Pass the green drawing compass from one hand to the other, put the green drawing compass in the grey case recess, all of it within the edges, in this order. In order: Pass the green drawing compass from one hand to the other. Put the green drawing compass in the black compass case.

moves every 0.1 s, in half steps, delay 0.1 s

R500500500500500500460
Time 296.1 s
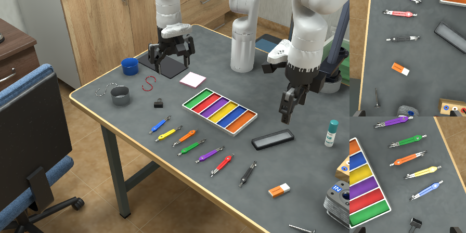C540 R490688531501600495407499463085e542573581 L568674457498600500558501581086e639582491

R503502495498504501460
R512504485491512502460
R520508476484520504460
R524514471482526506478
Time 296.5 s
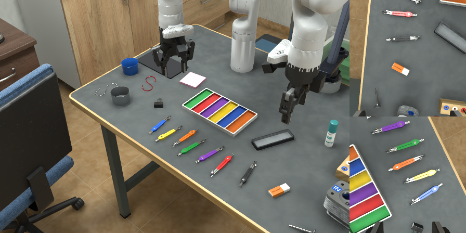C540 R493689528499599489404496472045e544572583 L568674457498600500558501581086e639582491

R526522470480530505500
R526524470478530505500
R524526471478530507500
R524528471478530507500
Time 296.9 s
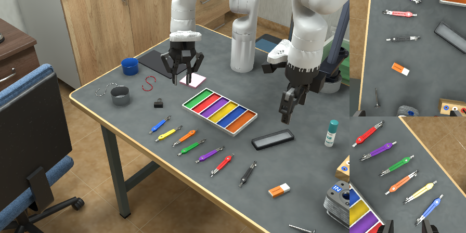C540 R498694522493597477401491492032e548570586 L568674457498600500558501581086e639582491

R523532473478530507500
R521532474478530507500
R520532476480528507500
R520532478480528507500
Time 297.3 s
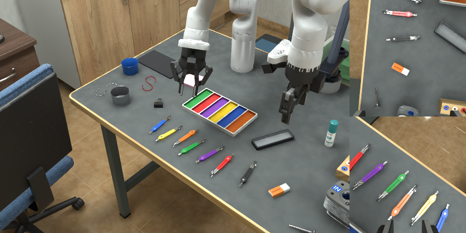C540 R503701515480591463403487519032e551570586 L568674457498600500558501581086e639582491

R520530478480526505500
R515530481482524506500
R512530485484524506500
R514532487484524504500
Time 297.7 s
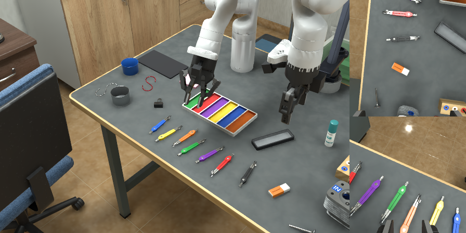C540 R506707512470585457408487537032e551571582 L568674457498600500558501581086e639582491

R512530485483524504500
R512530485482524506500e497526437
R513532483482524506500
R513536483482526506500
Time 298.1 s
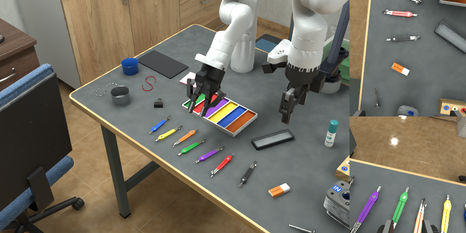C540 R509715508458577453419491558032e550578567 L568674457498600500558501581086e639582491

R508540484480528505500
R508542484480528507500
R505538487482526506500
R503534488484522504500
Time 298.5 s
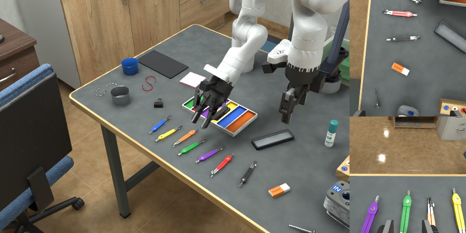C540 R511723505446569452431497572032e553587551 L568674457498600500558501581086e639582491

R500534492491514504500
R501532494495506503500
R499516496
hold
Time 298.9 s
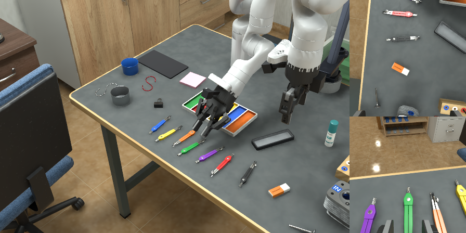C540 R510729503440565453438500579032e557599538 L568674457498600500558501581086e639582491

hold
R500500500
R498504500
R493518496
R487532493500502500500
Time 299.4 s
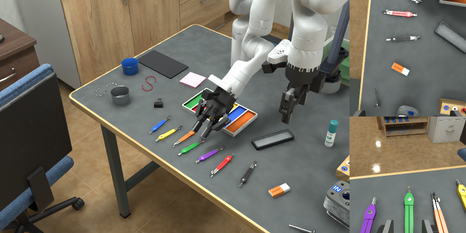C540 R510731503440565453438500579032e557600536 L568674457498600500558501581086e639582491

R491536496
R497532497
R498524500
R500514500
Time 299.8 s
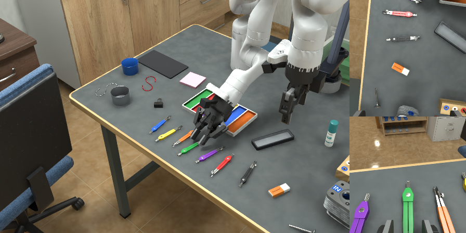C540 R509737502440565453439500579032e556606531 L568674457498600500558501581086e639582491

hold
hold
R500500500502500500468
hold
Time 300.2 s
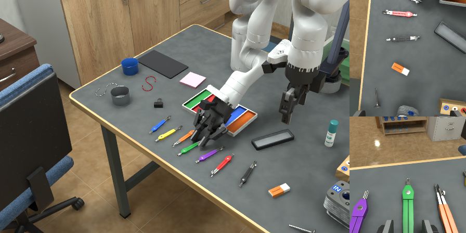C540 R508739502440565454439500579032e556608530 L568674457498600500558501581086e639582491

hold
hold
hold
hold
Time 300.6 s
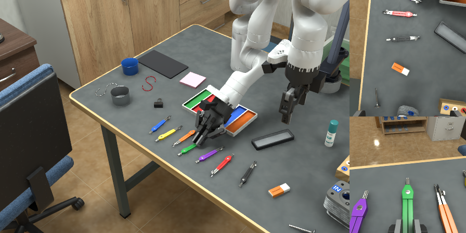C540 R509738502440565454439500579011e556608530 L568674457498600500558501581086e639582491

R499498498 L498500501500500500460
R498486491500498502500 L487504503499504504460
R496476483500492502500 L475510508500510508460
R497474479501482504500 L470518511499514512460
R497476481502474507500 L468524511498514516465
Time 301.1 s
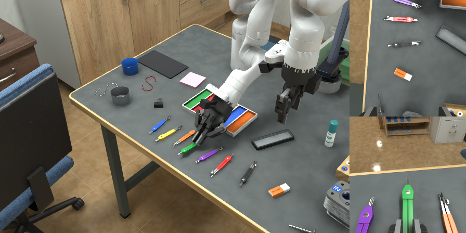C540 R508735499441564451435499576011e556606532 L564676458494600500562504578056e639582491

R501476482501470511500 L469526509499514518500
R501474480501466511500 L471526507501514519500
R503474480503464511500 L475526508503512519500
R504474476501464511500 L477524509505512522500
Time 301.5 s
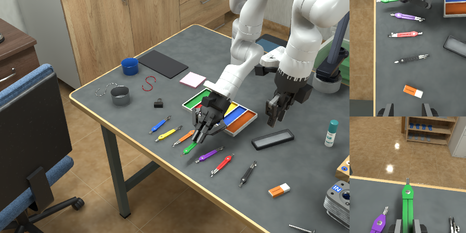C540 R508730495449561439420491559011e551603534 L557682460481598502569512571032e641581490

R506476477501466511500 L478524507505512522500
R504474478501466511500 L480524507505512520500
R505476479504464509500 L482524508507512520500
R508476477504464509500 L482522506507512520500
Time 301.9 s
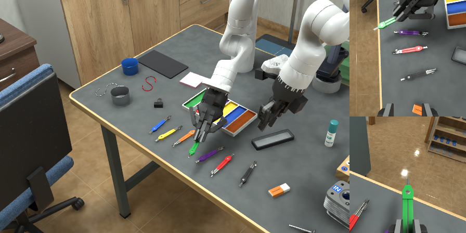C540 R509724490462559429408483535011e543599538 L553687462467594508573520565032e644581486

R510476478501466511500 L482522506507510520500
R512476478501466511500 L484522506507510520500
R514478479501464511500 L484522504510510519500
R516478479504464509500 L484520504510510519500
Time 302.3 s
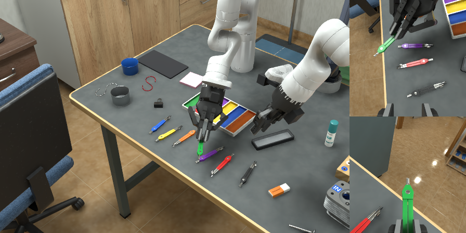C540 R512719485476557422404474510011e536595545 L549692464455588516575528560032e647582479

R517478482504464509500 L486520505510512519500
R519478482503464511500 L486520505510512519500
R522482485504466509500 L486520505510510519500
R524482486504466509500 L486518505510510519500
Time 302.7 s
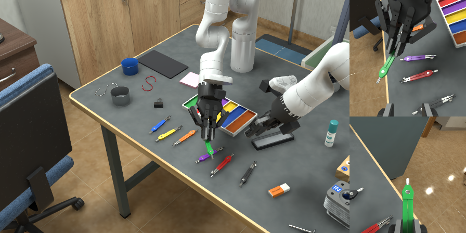C540 R517714481495558419408466481011e530590554 L545697465444578526575535556032e651589463

R527484492501464511500 L488518505512512519500
R530488497501466511500 L488516505512512519500
R528492503502470509500 L488514505510510517500
R523494506504474507500 L488512505509508515500e508540453
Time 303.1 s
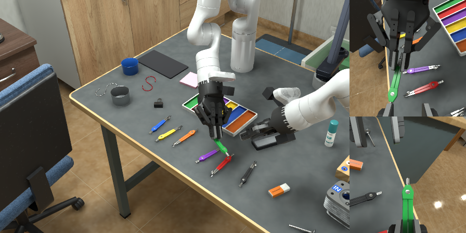C540 R523711480510560421419459458011e526587559 L542701466437568537575541552032e654599447

R516498508503478505500 L489512503e499528471
R513498507501484504500 L489514503e496520483
L493508504501500502500e496512491
R502500500
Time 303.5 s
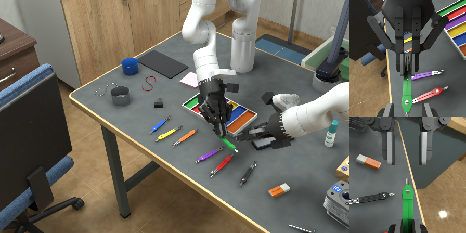C540 R526711481517561423426456449011e524586562 L540703467435565540574543552032e654603443

hold
hold
L490512506
L479524509498500500500
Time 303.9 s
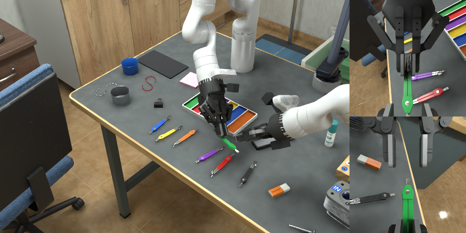C540 R526711481517561423426457449011e524586562 L539704467434564539574543552032e653604443

L476530512
L478524507
L486520507
L488512505
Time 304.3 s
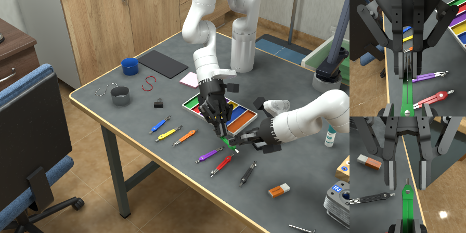C540 R526711481517561423426457449011e524586562 L535710469435565539574543551032e648608442

hold
hold
hold
L500500498500500500468
L500500500
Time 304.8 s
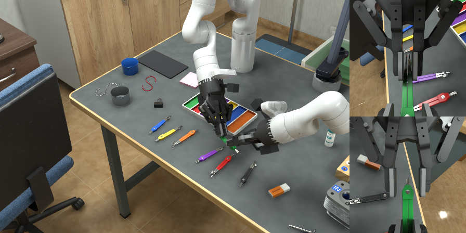C540 R526711481517561423426457449011e524586562 L534711470435565539574543552032e647609441

L500500500
hold
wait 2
R500500500500500500529
hold
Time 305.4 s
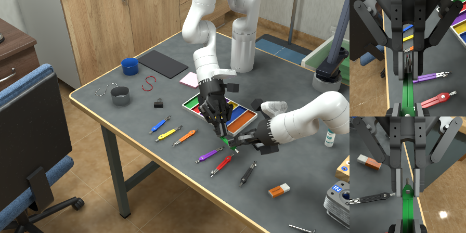C540 R526711482517561423426457449011e524586562 L534711470435565539574543552016e647609441

hold
hold
hold
hold
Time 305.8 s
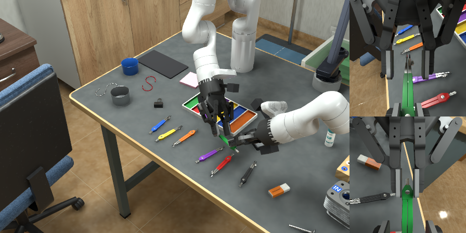C540 R526711481517561423426457449040e524586562 L534711470435565539574543551016e647609441

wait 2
R494486517500500500540 L515502500
R486470538500500500540 L529504501500498498500
R472456555500500500540 L531504506501486496500
R463454563500498498540 L531504516501476494500
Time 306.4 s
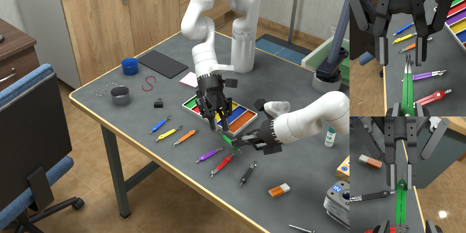C540 R524707487517561423426457449053e524582570 L538711470434565538573543553016e651607441

R455452565 L533506525502470490500
R454456560 L535508523502466490500
R461464548 L536510528505466489500
R468476535 L538510530505466489500
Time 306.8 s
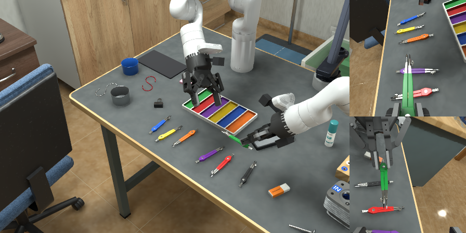C540 R514696500517561423426457449085e525576585 L545713475432569524561536570016e656603443

R480486520 L536508528507466489500
L535510532508466492500e499506496
L535512532508466492500e491512494
L534510536510466494500
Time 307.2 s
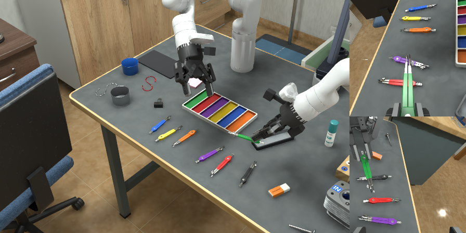C540 R511694504518561423426457449085e525575587 L552715480433573512546529584016e656603442

L536510536510464494500
L536512538512464495500
L534512538511466497500
L532514535511468499500e450524508
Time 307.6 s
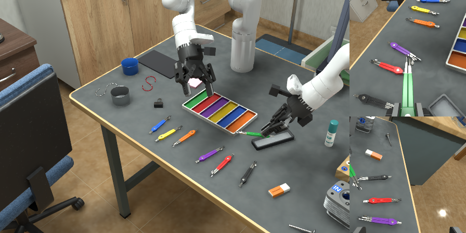C540 R511694504518561423426457448085e525575587 L562717489435576499519518596016e649607442

L532514537511468499500e443526512
L530514535510468501500
L527514534510470502500
L527518532510472502500
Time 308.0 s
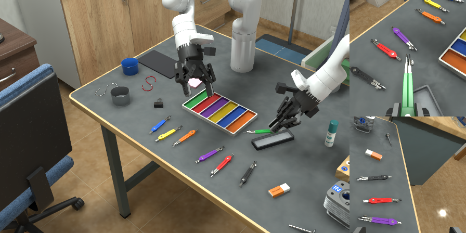C540 R511694504518561423426457448085e525575587 L568720495436576490498511599016e640611444

L525518531508472502500e424530540
L526520529507472504500
L524522529507472506500
L518524525505476505500
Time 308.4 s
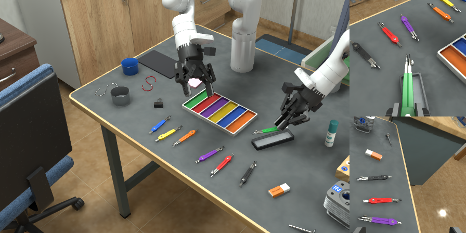C540 R511694504518561423426457448085e525575587 L575724502437576481474503597016e621620454

L512524518501484502500
L508522510500490502500
hold
L501504504
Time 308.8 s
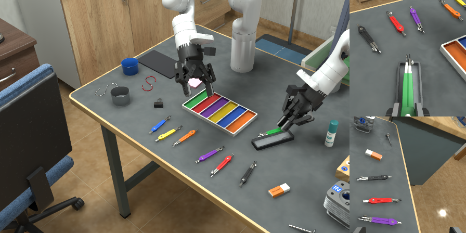C540 R511694504518561423426457448085e525575587 L577728505438574476464500593016e612625461

hold
hold
L502516500502502500500e489526493
L501534502e479548495
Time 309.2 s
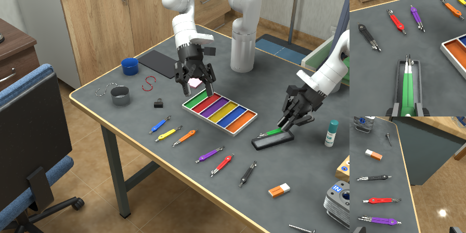C540 R511694504518561423426457448085e525575587 L578729506438574475464501593016e610625463

L502536500500502502500e475548500
L502526500e480536505
L502518500e487524503
L500512500500500500510
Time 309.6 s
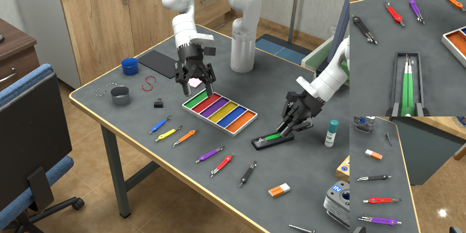C540 R511694504518561423426457448085e525575587 L578735506437574476465500594016e606635462

L500506500500500498504
hold
L500500500500500500500
L500500500500500500494
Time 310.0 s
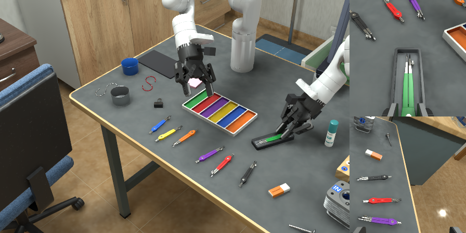C540 R511694504518561423426457448085e525575587 L578737506437574477465500594019e606636462

hold
hold
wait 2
L500484500
L500464500500500500503
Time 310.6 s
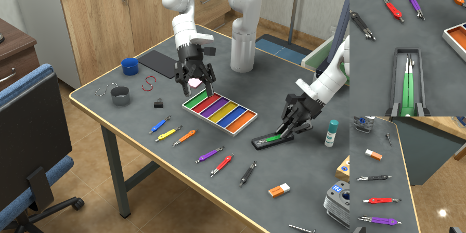C540 R511694504518561423426457448085e525575587 L578737506437574477465500594017e606636462

L500444500e534438496
L500432500500500500500e548426492
L498422500e564410494
L500420500500500500540e574408492
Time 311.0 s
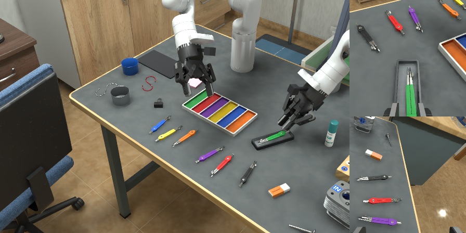C540 R511694504518561423426457448085e525575587 L578726506437574476465500594020e612623462

L500428500500500500540e570422493
L498446500500500500540e559442494
L498470501500500500534e534470496
hold
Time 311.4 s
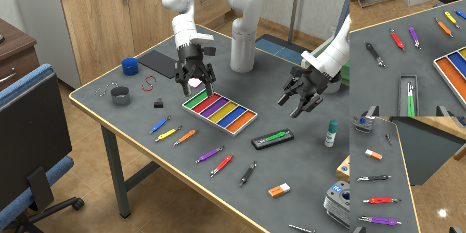C540 R511694504518561423426457448085e525575587 L578710506437574476465500594077e628605461

L500500500500500500500
hold
L500500500
hold
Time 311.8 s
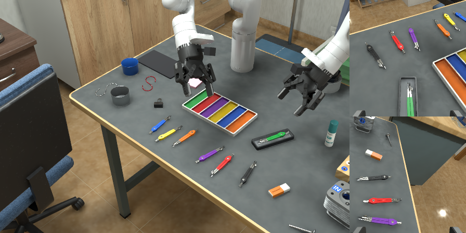C540 R511694504518561423426457448085e525575587 L578709506437574476465500594086e628605461

hold
hold
hold
hold
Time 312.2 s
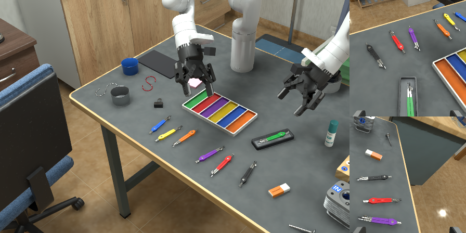C540 R511694504518561423426457448085e525575587 L578709506437574476465500594086e628605461

hold
hold
hold
hold
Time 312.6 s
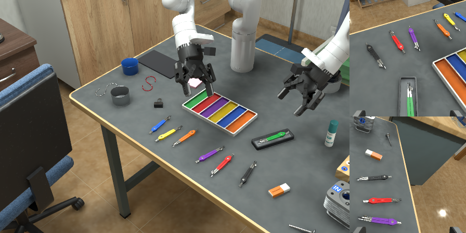C540 R511694504518561423426457448085e525575587 L578709506437574476465500594086e628605461

done
